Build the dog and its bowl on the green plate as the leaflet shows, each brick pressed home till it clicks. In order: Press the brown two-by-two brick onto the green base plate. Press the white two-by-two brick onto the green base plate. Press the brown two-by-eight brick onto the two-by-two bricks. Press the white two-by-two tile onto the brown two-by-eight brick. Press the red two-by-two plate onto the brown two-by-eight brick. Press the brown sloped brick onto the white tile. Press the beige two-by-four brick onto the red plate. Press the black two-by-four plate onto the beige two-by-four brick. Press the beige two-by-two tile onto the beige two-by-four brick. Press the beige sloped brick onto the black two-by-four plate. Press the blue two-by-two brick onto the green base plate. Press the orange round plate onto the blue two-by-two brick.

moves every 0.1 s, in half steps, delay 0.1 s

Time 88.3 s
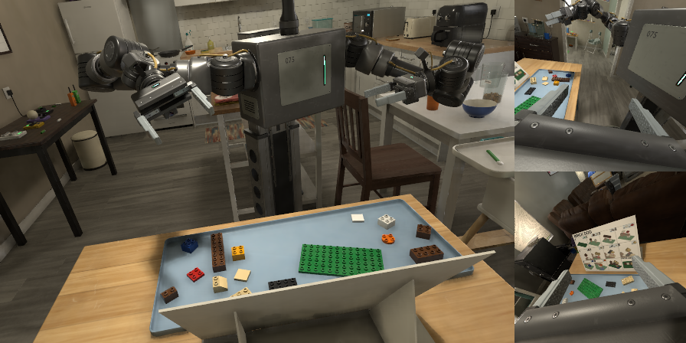C527 R460548399554540426416526453110e379532493 L575567477402522503504506600110e663581528

hold
R500496500 L500496500
R500486500e500486500 L500486500e500486500
R500472500e500470500 L500472500e500470500
R500456500e500456500 L500458500e500456500
R500446503e501452499 L501448501e501452499
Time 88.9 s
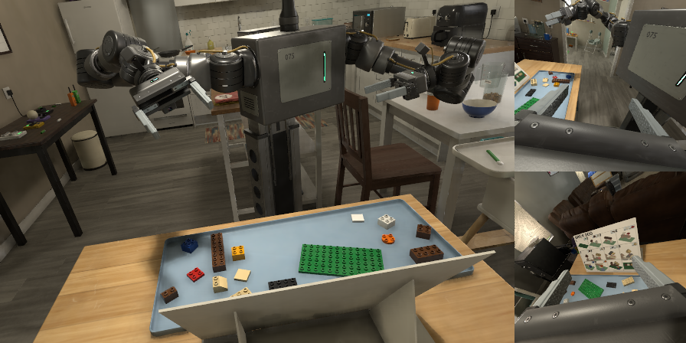C527 R460543399554540426416526453110e379527493 L575562476402522503505506600110e663576528

R501446501e501454499 L501446501e500452497
R500452500e501456499 L500450500e500454497
R500454500e500456500 L500452500e499456499
R500456500e500456500 L500456500e500456500
R500456500e500456500 L499458501e500456500
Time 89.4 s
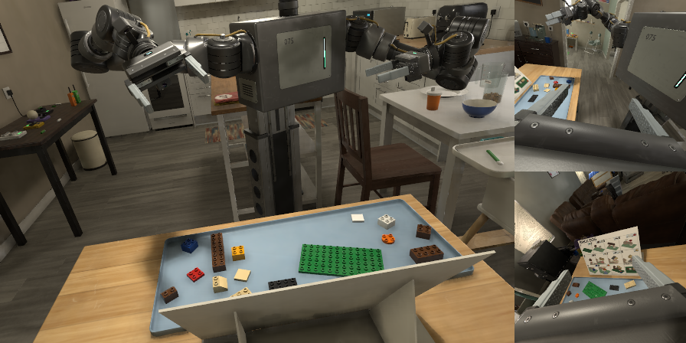C527 R460532399554540426416526453110e379518493 L575550476402522503504506600110e663566528

R500458500e500456500 L499458501e501456501
R500458500e500456500 L500456500e500456500
R500456500e500456500 L501456499e500456500
R500456500e500456500 L500456500e500456500
R500458500e500458500 L500460500e499458501
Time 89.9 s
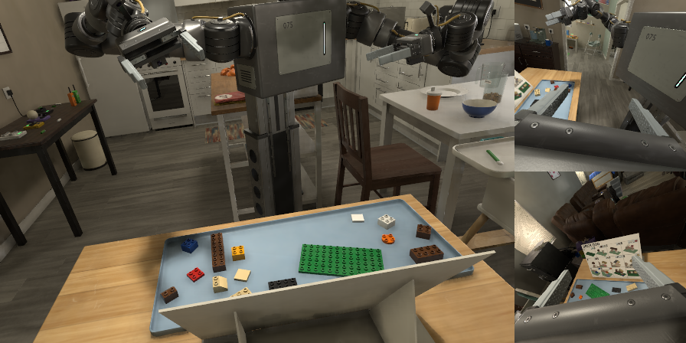C527 R460519399554540426416526453110e379504493 L575538476402522503504506600110e663553528

R501466501e499458501 L501466501e499460504
R501478501e499470501 L500478500e499474504
hold
L500500500
hold
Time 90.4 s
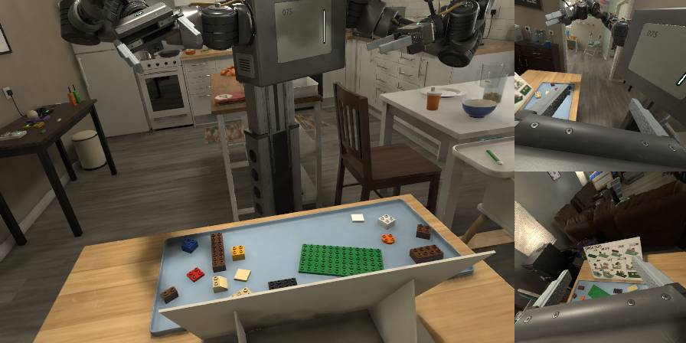C527 R460515399554540426416526453110e379498493 L575533477402522503504506600110e663547528

hold
hold
hold
B501500509
B504500525
R504500499 L503500500 B506500543
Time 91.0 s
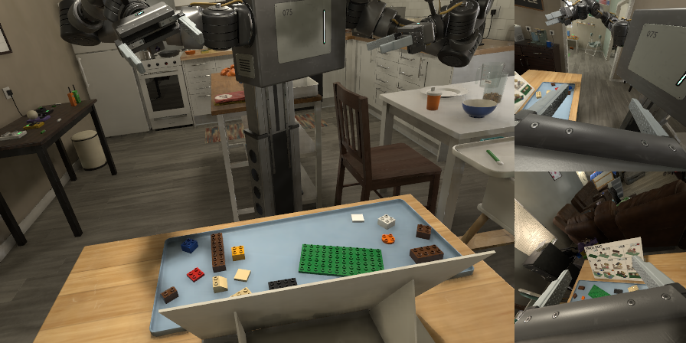C527 R465515397556540428417527450110e381498488 L577533478402522500501506600110e664547532

B508500556
B509501563
R506498500 L504500501 B510501563
B509500556
B507500543
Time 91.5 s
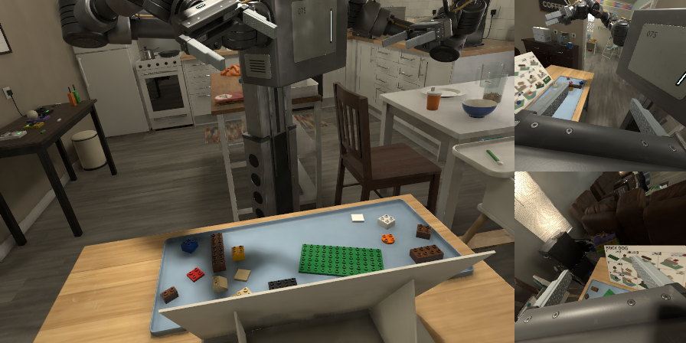C527 R500515386569540440429526435110e396498461 L594533487404522481482506598110e667547555

R493500502 B504500527
hold
R492498503 L494498500
hold
hold
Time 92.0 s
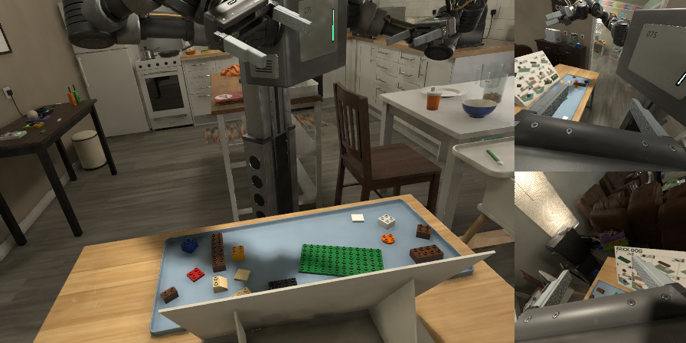C527 R511515384573540445433526430110e405498450 L598533491406522475475506597110e667547566

hold
hold
hold
hold
R524520487511496500500
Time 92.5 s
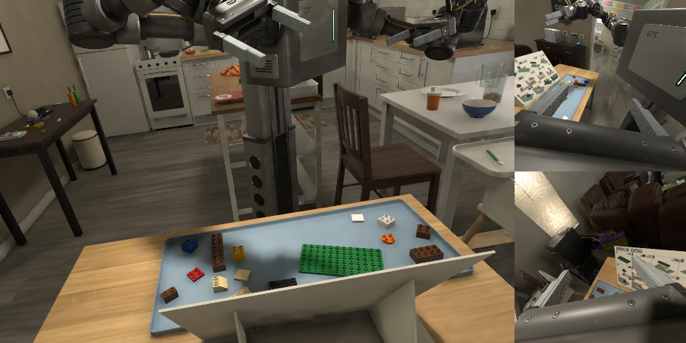C527 R511515384573540445433526430110e405498450 L598533491406522475475506597110e667547566

R552544472523492500460
R574562466530490501460
R583570469530488504460
R586572480530488507460
R585574490528488508460
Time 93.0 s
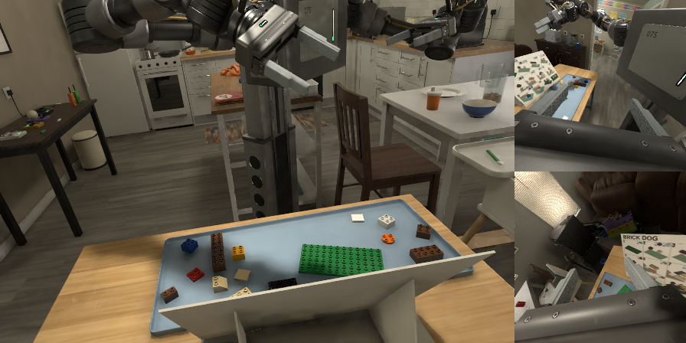C527 R526528377577551460438540432076e414500433 L598533491406522475475506597110e667547566

R583574500527488509472
R584576506526488514500
R582576513524488515500
R584580520523486517500
R580578527519486518500
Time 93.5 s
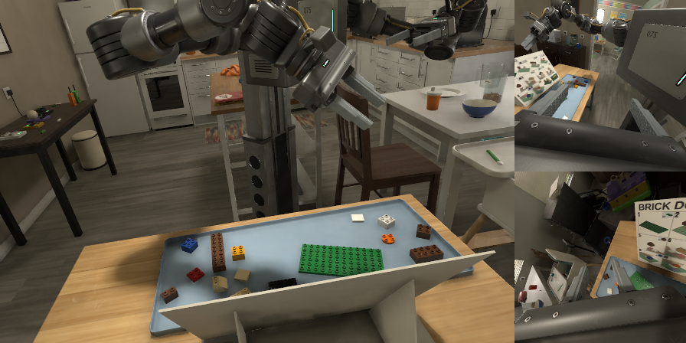C527 R549549378573567485441550436042e441514407 L598533491406522475475506597110e667547566

R576578534517486519500e604540447
R571578538515486522500e604534456
R569580541513486524500e605530463
R566582547512484525500
R562582548510484527500
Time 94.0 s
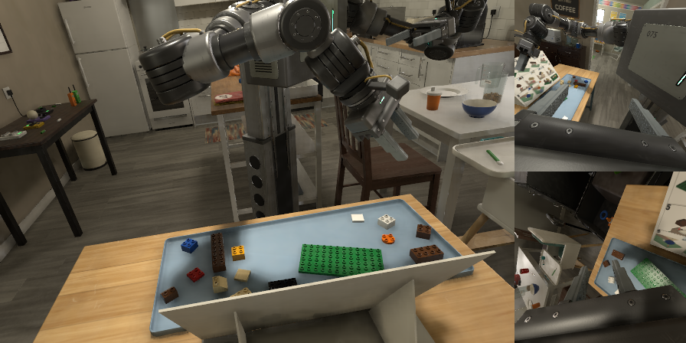C527 R568570388560580503440547435042e467523396 L598533491406522475475506597110e667547566

R556582554508484530500e611520482
R552582556505484530500e612510488
R548582557501482531500e613492492
R543584556498480531500e619484498
R539584552494480533500e622482506
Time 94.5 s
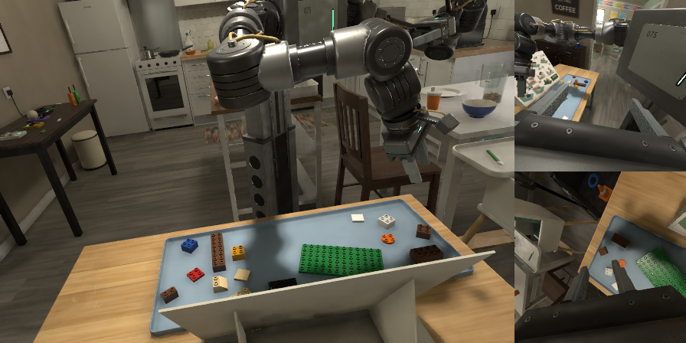C527 R581591402535593514440534427042e496525393 L598533491406522475475506597110e667547566

R535582547489482531500e623492516
R530582543488482530500e621496525
R528582538484482529500e618500533
R527588529482482527500e617516543
R526590522481482523500
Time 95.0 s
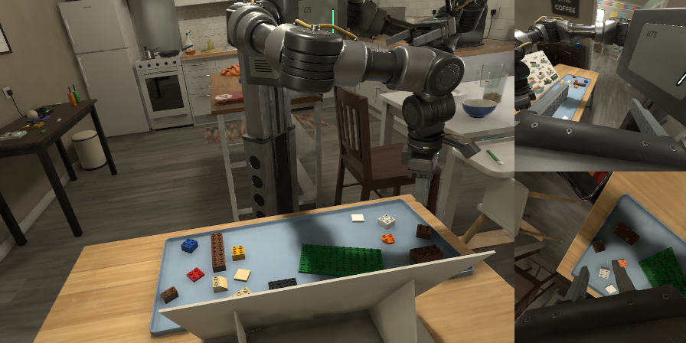C527 R589613412508599507447510416042e527525399 L598533491406522475475506597110e667547566

R519584515486488514500
R510564507492494506500
R501536501496498501500
hold
hold
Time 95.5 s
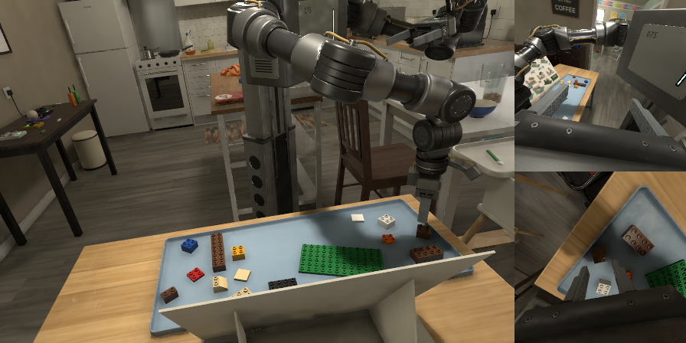C527 R591627414500600500452500412042e537532406 L598533491406522475475506597110e667547566

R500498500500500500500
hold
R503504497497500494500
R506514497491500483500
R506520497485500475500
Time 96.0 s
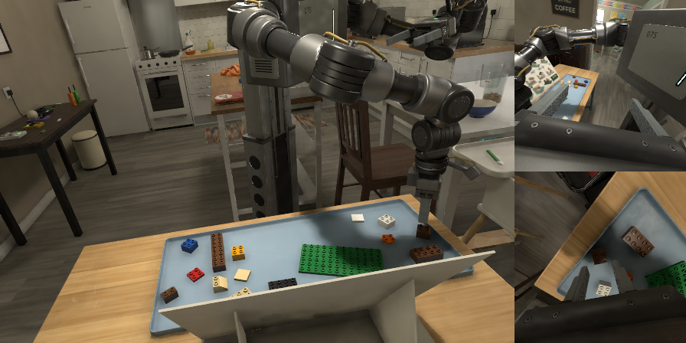C527 R592627413505600497452500412042e535533405 L598533491406522475475506597110e667547566

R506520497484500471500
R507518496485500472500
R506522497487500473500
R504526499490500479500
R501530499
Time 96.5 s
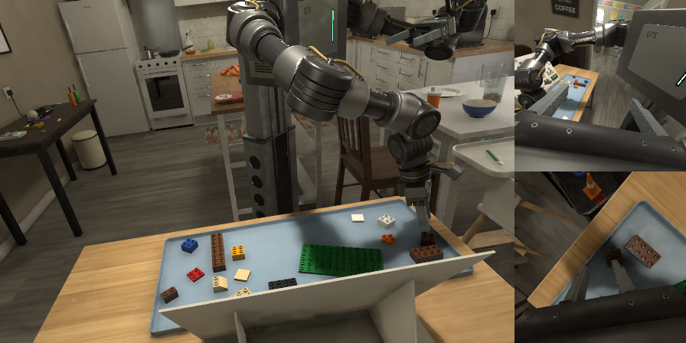C527 R594633413527595485452500412042e524539401 L598533491406522475475506597110e667547566

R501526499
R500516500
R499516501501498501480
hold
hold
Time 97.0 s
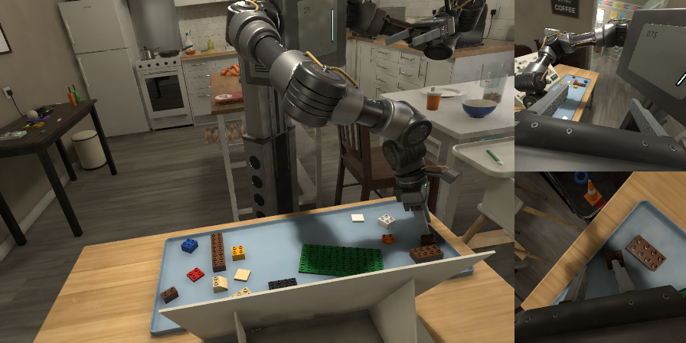C527 R594635412528594483452499412036e524540402 L598533491406522475475506597110e667547566

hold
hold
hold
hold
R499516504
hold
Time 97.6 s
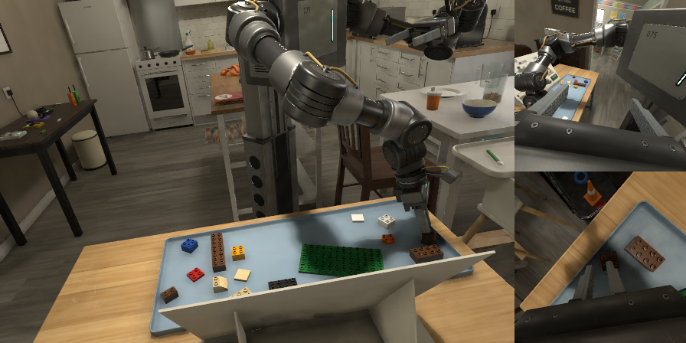C527 R594635412529594483452499412023e523540402 L598533491406522475475506597110e667547566

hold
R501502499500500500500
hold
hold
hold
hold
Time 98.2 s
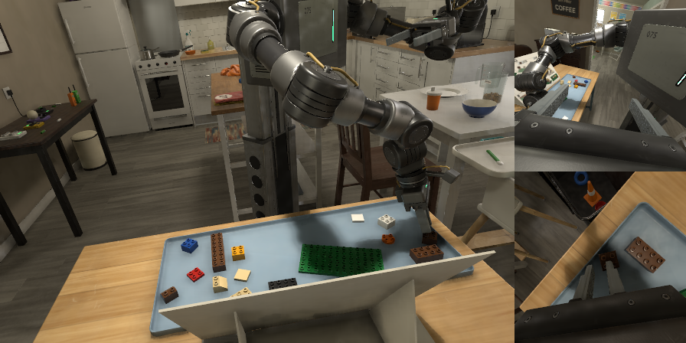C527 R594635412529594483452498412022e524540402 L598533491406522475475506597110e667547566

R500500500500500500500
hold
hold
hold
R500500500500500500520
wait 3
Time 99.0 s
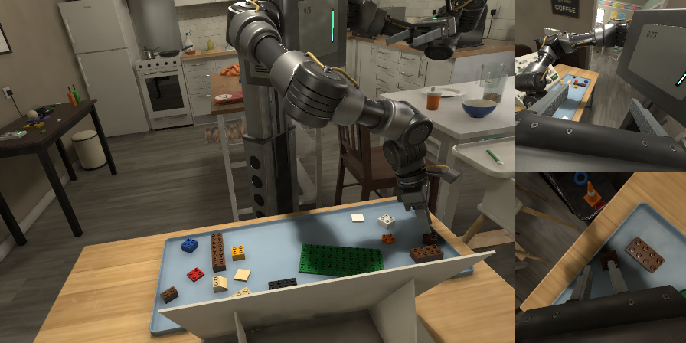C527 R594635412529594483452498412042e524540402 L598533491406522475475506597110e667547566

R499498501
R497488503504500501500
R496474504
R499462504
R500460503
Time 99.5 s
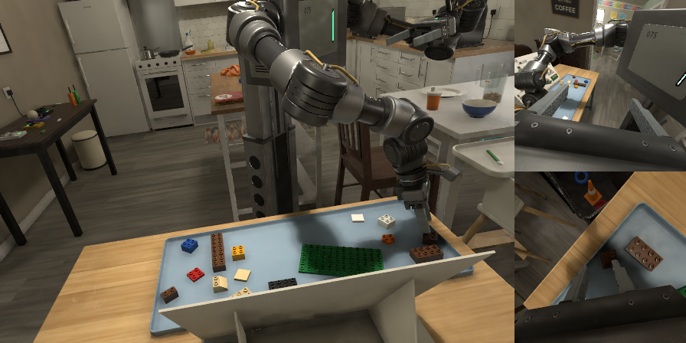C527 R594632412528595484452500412042e523538401 L598533491406522475475506597110e667547566

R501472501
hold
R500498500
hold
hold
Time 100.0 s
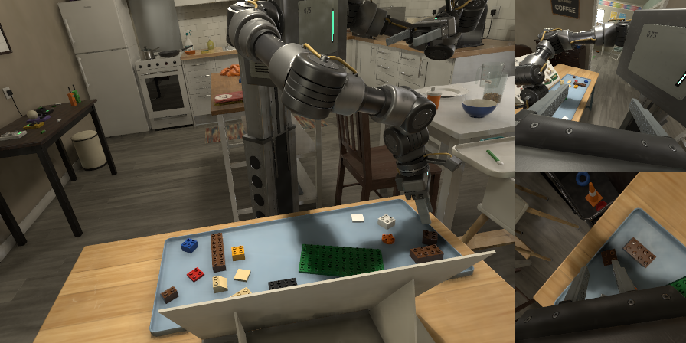C527 R594627413528595484452500412042e523536400 L598533491406522475475506597110e667547566

R497526480500494500500
R494550463500490500500
R492560468
R497548483
R499530496
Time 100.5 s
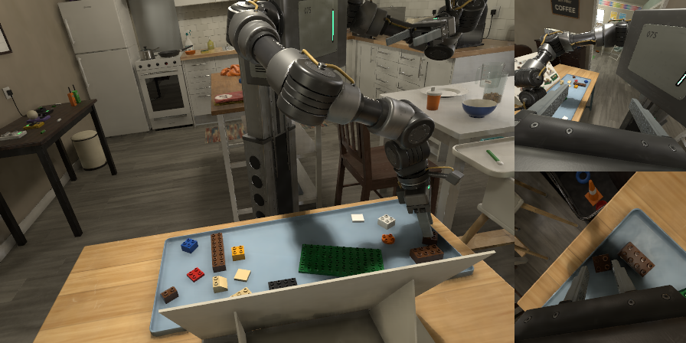C527 R593636407529595486456500410042e521541401 L598533491406522475475506597110e667547566

R500512500
hold
R499502501
R499502501501500499480
hold
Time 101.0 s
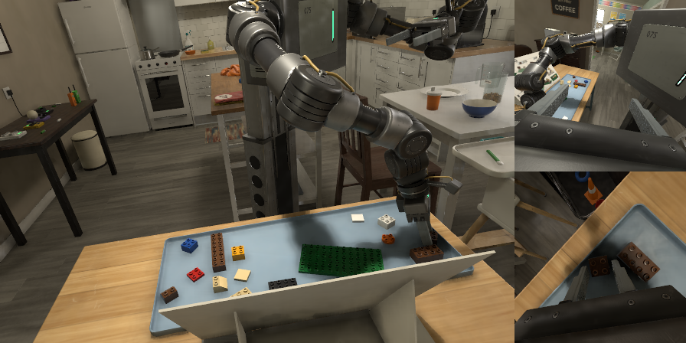C527 R593639407529595486456500410042e521542401 L598533491406522475475506597110e667547566

R500498500500500500500
hold
hold
hold
hold
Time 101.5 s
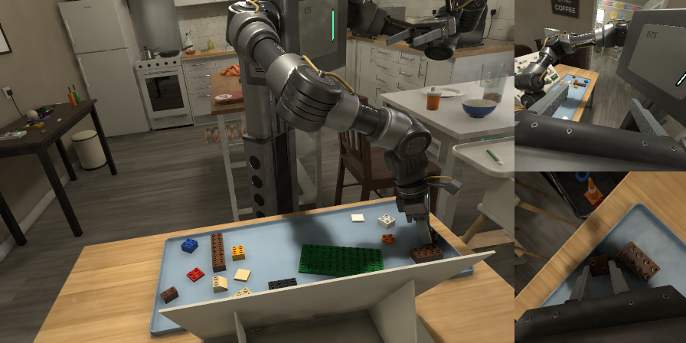C527 R593638407529595486456500410030e521542401 L598533491406522475475506597110e667547566

R490474496500498500500
R477448489499496499500
R447444477494492497500
R420462467493488499500
R403480459491486497500
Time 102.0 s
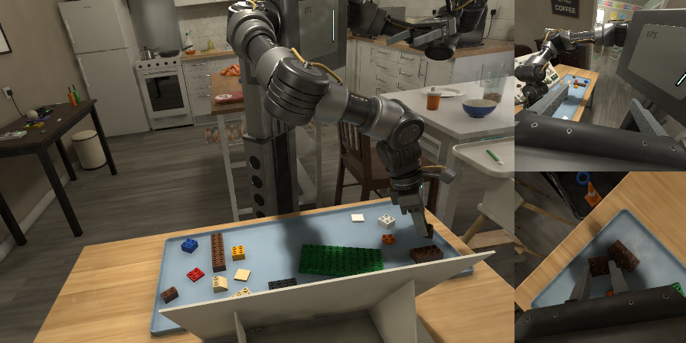C527 R583629403531594484461497408030e509536396 L598533491406522475475506597110e667547566

R400490457493486496500e388476481
R397498457493484496500
R402498458493484496500
R403504459493486496500
R409512462493488496500
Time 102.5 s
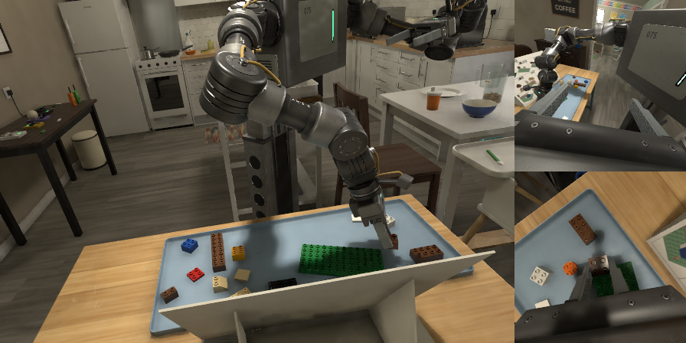C527 R558628392536592482473492404030e480531394 L598533491406522475475506597110e667547566

R434524473496492496500
R464532485497496497500
R490524493
hold
R501500501
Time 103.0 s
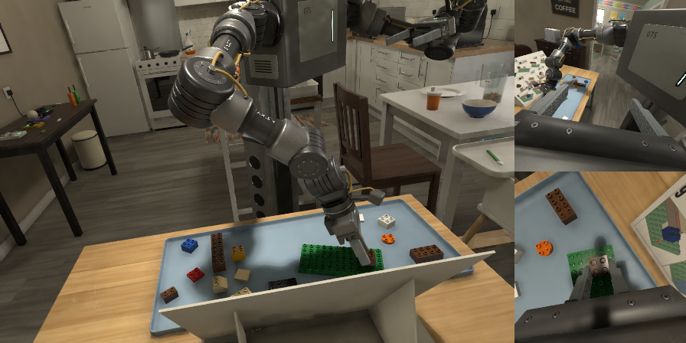C527 R549633388539590481477490403030e471533396 L598533491406522475475506597110e667547566

hold
hold
hold
R500506500
R500512500
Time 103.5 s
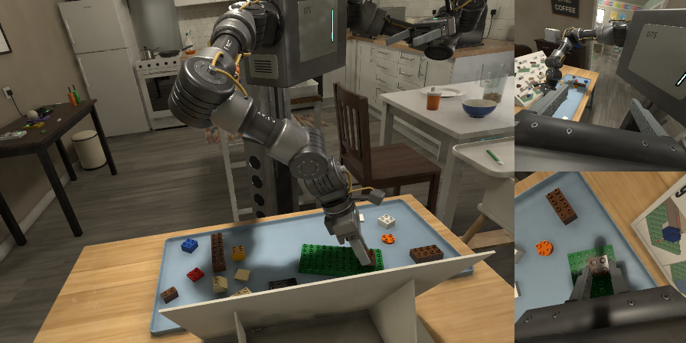C527 R549633389539590481477490403030e471533396 L598533491406522475475506597110e667547566

R501512501
R500508500
R503504497
R504502496
R504500496
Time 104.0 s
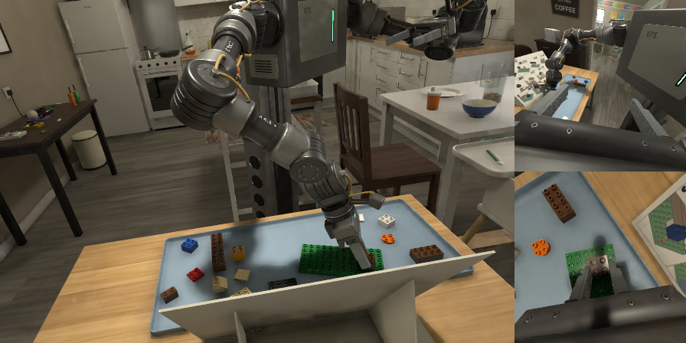C527 R549636388539590481477490403030e472534396 L598533491406522475475506597110e667547566

R504500496501500501500
R503500497506498503500
R503502497510500507500
R501502496516500510500
R500502497519500512500
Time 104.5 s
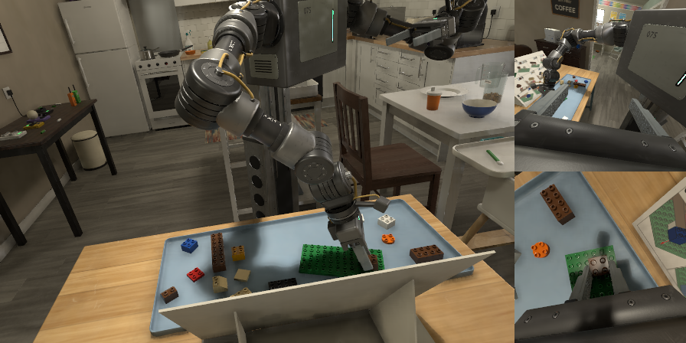C527 R550636387536592486477494403030e474534396 L598533491406522475475506597110e667547566

R501502499
R500504500504500504500
R499510501
R499518501
hold
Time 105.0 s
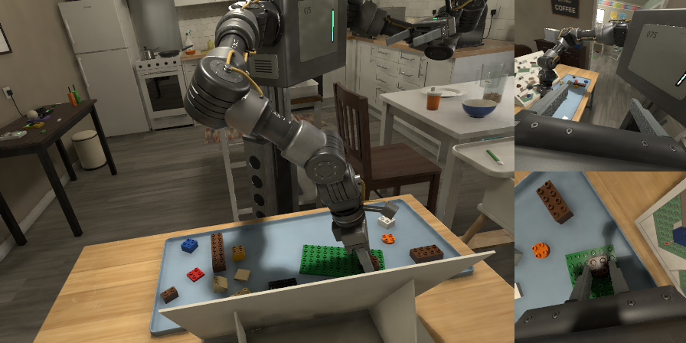C527 R550637387532594493477500403030e478533395 L598533491406522475475506597110e667547566

hold
R499506501
R499500501
hold
hold
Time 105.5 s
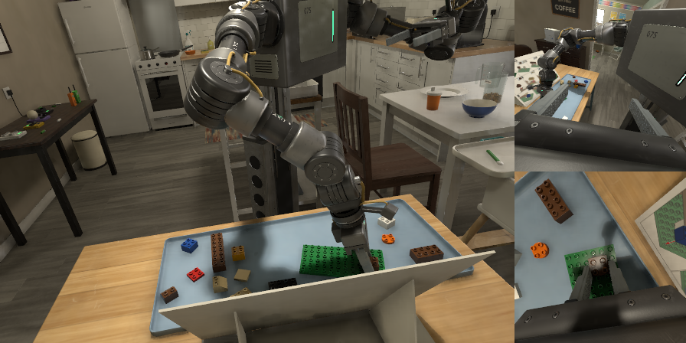C527 R550637387532595493478500403030e478534395 L598533491406522475475506597110e667547566

hold
R500500500500500500511
hold
hold
hold
R501482504500504500500
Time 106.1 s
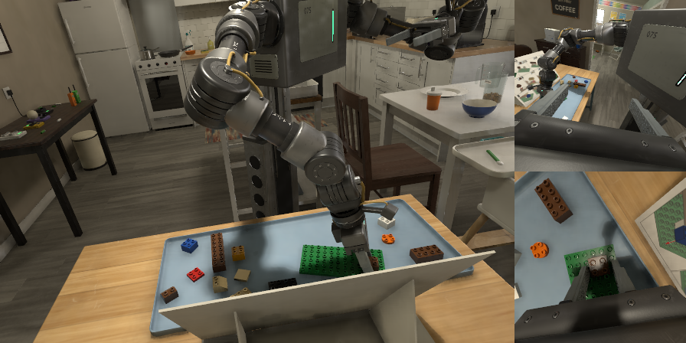C527 R550637387532595493478500403041e478534395 L598533491406522475475506597110e667547566

R504454507500508500500e494472494
R513440521500518500500
R526444542501528501500
R538460562500536503500
R545476566500538503500
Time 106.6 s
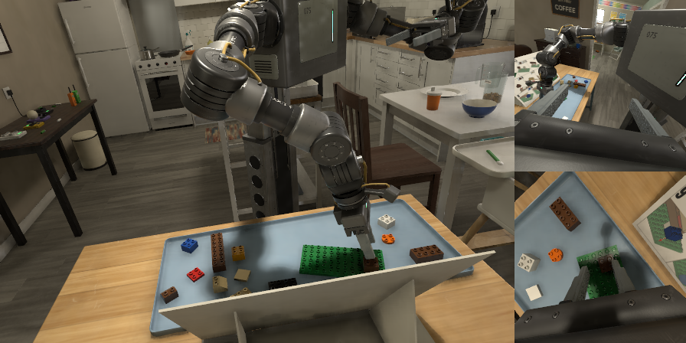C527 R553627391531595489466500406041e479529394 L598533491406522475475506597110e667547566

R545488566501538501500
R544494567501538501500
R541494567501538501500
R542494569501538501500e609504511
R542496571501540501500
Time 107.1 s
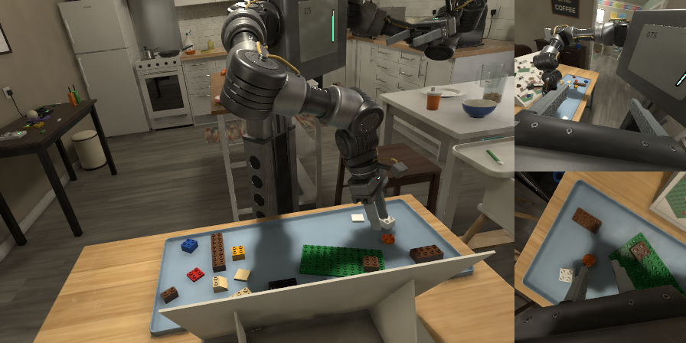C527 R565623410524595480434501424041e503531394 L598533491406522475475506597110e667547566

R545500574500540503500
R541510567500534503500e621502533
R531526549501526501500e591504532
R516528527501516501500
R504518513501508501500
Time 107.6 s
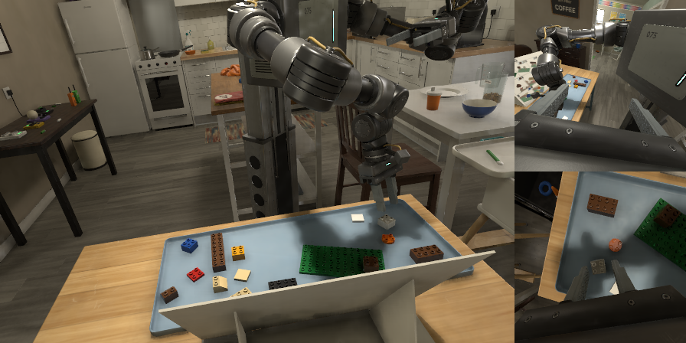C527 R574625424517595475417500444041e526532400 L599533491406522475475506597110e667547566

hold
hold
hold
R500526500
R500550500
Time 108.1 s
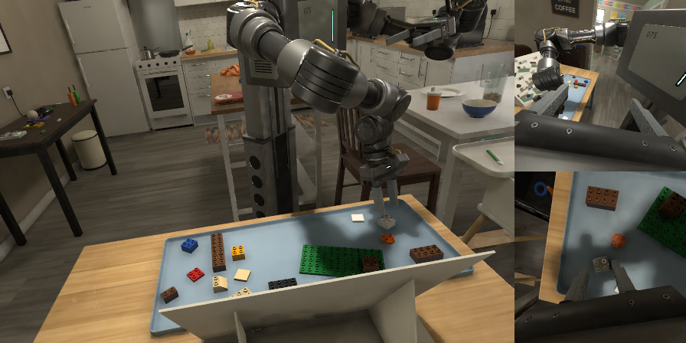C527 R575628426515596475415500447041e528535402 L598533491406522475475506597110e667547566

R497556500
R500544500
R500526500
R500510500
hold
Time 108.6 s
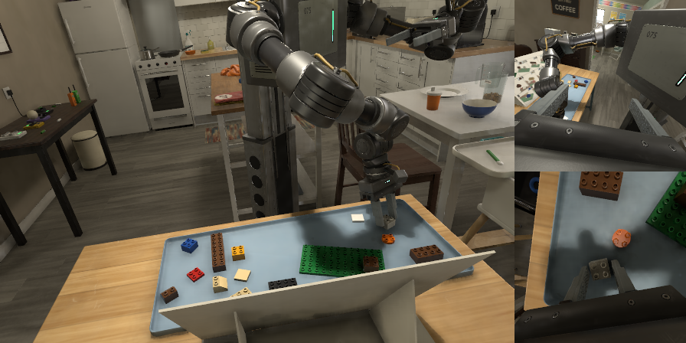C527 R575638426515596475415500447041e527542404 L598533491406522475475506597110e667547566

hold
R500500500500500500480
hold
hold
hold
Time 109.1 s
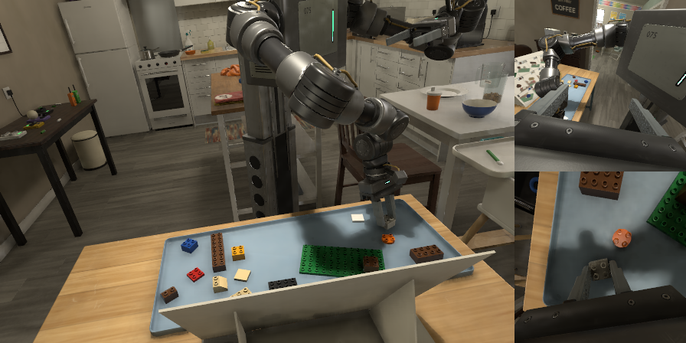C527 R575639426515596475415500447031e527542404 L598533491406522475475506597110e667547566

hold
hold
R490470493500506500500
R477444483501514501500
R453442463501524504500
R428462445502534507500e458450471
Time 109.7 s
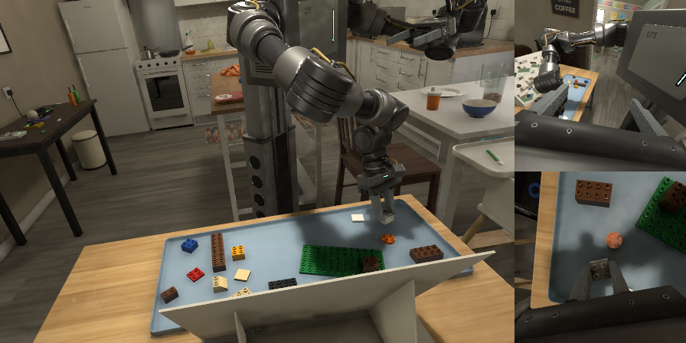C527 R572631424513596475412500453030e526538402 L598533491406522475475506597110e667547566

R417480434502538507500e450450471
R417492434504540507500e443462476
R420498439504540507500
R420498439504540507500
R420496439504540507500
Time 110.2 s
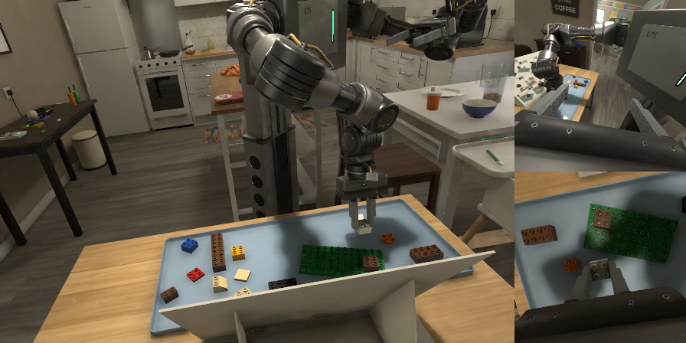C527 R551628408499597475401495485030e512529395 L598533491406522475475506597110e667547566

R418498438506540506500
R417506436504538504500
R420514439504536504500
R441526454503528503500
R468532478501516501500
